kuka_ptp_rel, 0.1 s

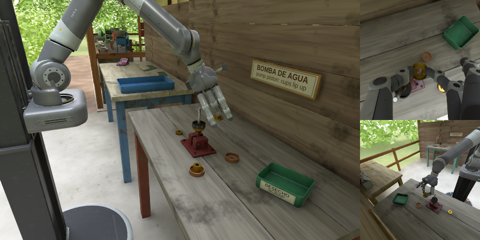R joints -16 31 -51 109 43 37 37, 634 -267 1023, 43 -18 -89, -39 -92 0, 23, tips 0 -25 175, 30 99 175, 0 21 178, -30 104 172. Torso joints 762. Camera 184 -966 1334, 36 85 -40, 92 -38 1

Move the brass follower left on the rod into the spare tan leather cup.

PTP_REL {A1 2.68, A2 2.67, A3 2.21, A4 -1.40, A5 2.96, A6 -1.28, A7 -1.46}
GRIP(8.1)
